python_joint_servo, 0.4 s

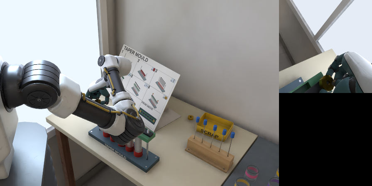R joints 10 43 104 77 -90 -54, 415 -330 949, -1 0 -100, 34 94 -1, 13, tips 17 27 107, 18 66 107, 6 43 72, -10 40 65, -21 39 58. Torso joints 431. Base. Camera -649 -319 1729, 81 -15 -56, -17 -98 1
arm.servo_j([0.182, 0.757, 1.816, 1.345, -1.571, -0.943])
arm.gripper.move(0.013)
arm.move_thumb(0.017, 0.027, 0.107)
arm.move_index(0.018, 0.066, 0.107)
arm.move_middle(0.006, 0.043, 0.072)
arm.move_ring(-0.010, 0.040, 0.065)
arm.move_little(-0.021, 0.039, 0.058)
torso.move(0.431)
base.move(0.000, 0.000, 0.000)

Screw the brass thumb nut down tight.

arm.servo_j([-0.095, 0.774, 2.100, 0.825, -1.211, -0.028])
arm.gripper.move(0.000)
arm.move_thumb(0.018, 0.032, 0.104)
arm.move_index(0.019, 0.060, 0.106)
arm.move_middle(0.006, 0.043, 0.068)
arm.move_ring(-0.010, 0.040, 0.060)
arm.move_little(-0.020, 0.039, 0.054)
